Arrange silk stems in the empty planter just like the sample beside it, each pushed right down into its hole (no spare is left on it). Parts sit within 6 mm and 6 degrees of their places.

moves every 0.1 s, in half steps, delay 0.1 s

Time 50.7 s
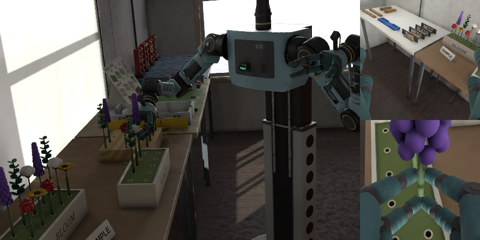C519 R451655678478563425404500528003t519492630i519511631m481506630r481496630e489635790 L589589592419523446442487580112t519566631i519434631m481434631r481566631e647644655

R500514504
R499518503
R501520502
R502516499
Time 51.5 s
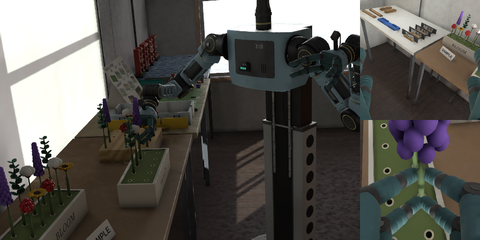C519 R451659679478562425404500528003t519492630i519511631m481506630r481496630e490636790 L589589592419523446442487580112t519566631i519434631m481434631r481566631e647644655

hold
R500510500t500522487i500466477m500468477r500531477
R499516498t500526483i500461471m500463470r500535470
R499524498i500461470r500536470
R499532498i500460470
R500538500
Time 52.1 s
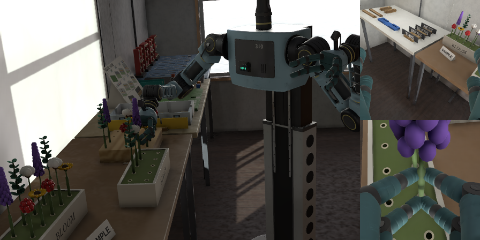C519 R450660678478562425404500528002t519493629i519510631m481506630r481497630e491637790 L589589592419523446442487580112t519566631i519434631m481434631r481566631e647644655

R500542500
R498544501
R498544501
R501544502
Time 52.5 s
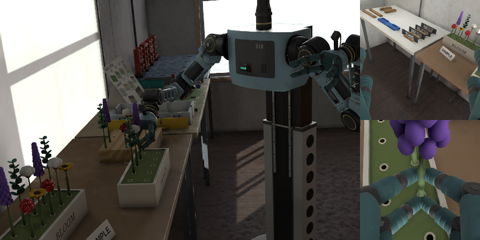C519 R450665678477562425404499528001t519493629i519510631m481506630r481497630e492638789 L589589592419523446442487580112t519566631i519434631m481434631r481566631e647644655

R501542502
R501534502
hold
hold
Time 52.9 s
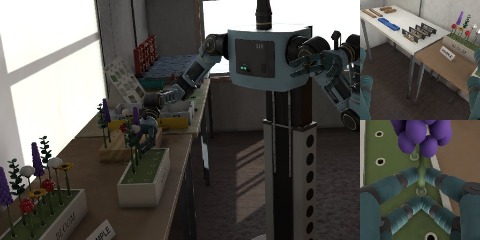C519 R450668678477561424404499528001t520493629i519511631m481506630r481497630e493639789 L590589592419523446442487580112t519566631i519434631m481434631r481566631e647644655

hold
hold
R500510500t499520489i500468479m500470479r500529479
R502500503t500507497i500488495m500489495r500511495
R505498518t500499500i500501500m500501500r500499500
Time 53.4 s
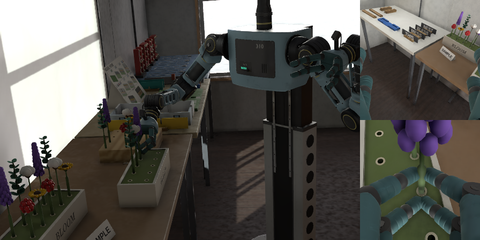C519 R451668678477561424404499528002t520493629i519511631m481506630r481496630e493639790 L589589592419523446442487580112t519566631i519434631m481434631r481566631e647644655

R510496533t500497500i500503500m500503500r500497500
R507488544t500495500i500504500m500505500r500495500
R499472551t499490501i500508500m500509500r500488500
R486452564t499492501i500505500m500509500
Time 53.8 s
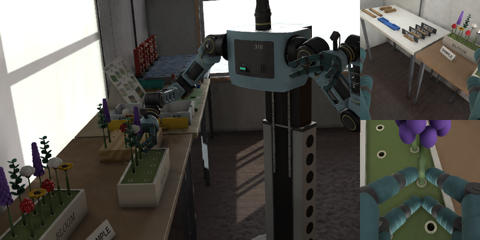C519 R452667683478563425404500528009t520489629i519515631m481510631r481492630e494636796 L589589592419523446442487580112t519566631i519434631m481434631r481566631e647644655

R475434577t499494501r500491500
R466422586r500495501e482408577
R465416592e491400577
R466414593500498500500m500501501e507416568
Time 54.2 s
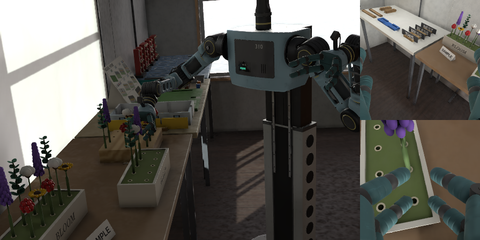C519 R448658695478563425404500529021t519482630i519519631m481518631r481483631e492627806 L589589592419523446442487581112t519566631i519434631m481434631r481566631e647644655

R468414592r500499500e526452554
R468418597
R468422601
R469432610
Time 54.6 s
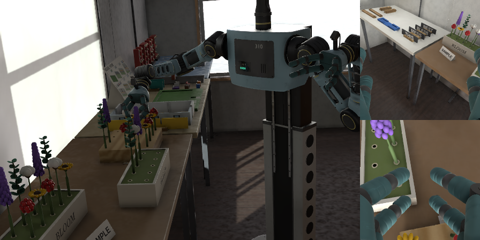C519 R441641713479563425404500528021t519482630i519519631m481519631r481481631e497617817 L589589592419523446442487581112t519566631i519434631m481434631r481566631e647644655

R472444615
R473468622t499499501
R471492625
R465518624
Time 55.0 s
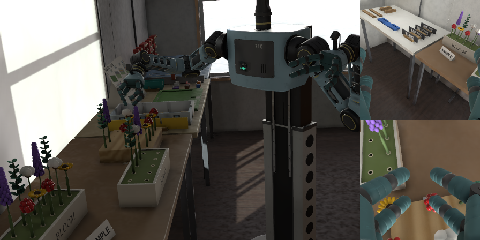C519 R436632733479562425404500527022t519481631i519519631m481519632r481481631e506622819 L589589592419523446442487581112t519566631i519434631m481434631r481566631e647644655

R455536618502498499500
R446550612
R440556604502496499500e487494498
R436564597503496501500e475488496
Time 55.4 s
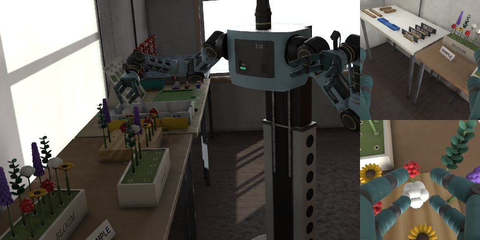C519 R428638754480562425403500526022t518481631i519519631m481519632r481481631e508624819 L589589592419523446442487581112t519566631i519434631m481434631r481566631e647644655

R433570589501494502500
R435582576501492502500
R443594561500490500500
R455604535503490501500
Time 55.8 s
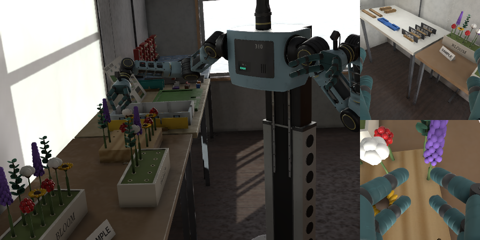C519 R417649767483562424402500522022t518481631i519519631m481519632r481481631e502622817 L589589592419523446442487581112t519566631i519434631m481434631r481566631e647644655

R470606508503488501500
R485598470503488501500
R494584441503488501500
R497558423
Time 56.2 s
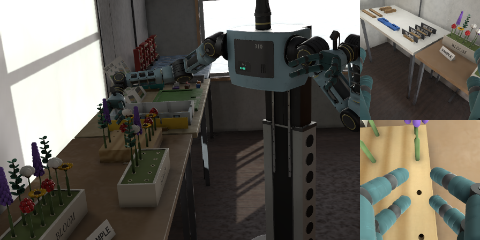C519 R411669768490562422401500513022t518481631i519519631m481519632r481481631e492624807 L588589592419523446442487580112t519566631i519434631m481434631r481566631e647644655

R497532419
R496512429
R496502445500500500500
R500498468
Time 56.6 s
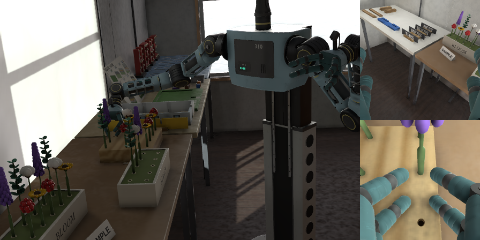C519 R410675755491563423401500511022t518481631i519519631m481519632r481481631e490627802 L589589592419523446442487580112t519566631i519434631m481434631r481566631e647644655

hold
hold
hold
hold
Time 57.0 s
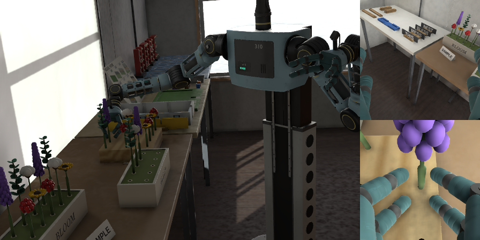C519 R410675752492563423401500511022t518481631i519519631m481519632r481481631e489628802 L589589592419523446442487580112t519566631i519434631m481434631r481566631e647644655

hold
R499500498t500506500i500495500m500494500r500505500
R500500496
Rt500506500m500494500r500505500
Rt500506499i500495500m500494499r500505500
Rt500506500i500495500m500494500r500505500
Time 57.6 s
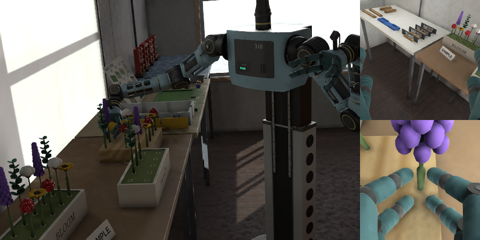C519 R409675751492563423401500511011t518487631i519514631m481513632r481486631e489628801 L589589592419523446442487580112t519566631i519434631m481434631r481566631e647644655

Rt500506500i500495500m500494500r500505500
Rt501500500i500500499m500495500r500505500
Ri500500499m500495500r500505500
Rt500499499r500505500
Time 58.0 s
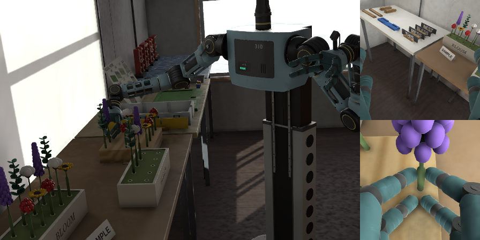C519 R409675751492563423401500511007t519490632i519513631m481507631r481491631e489628801 L589589592419523446442487580112t519566631i519434631m481434631r481566631e647644655

Rt500505498i500494498m500495498r500504498
Rt500512495i500484494m500486492r500513493
Rt500517492i500476488m500477486r500522487
Rt500517492i500475487m500476485r500523486
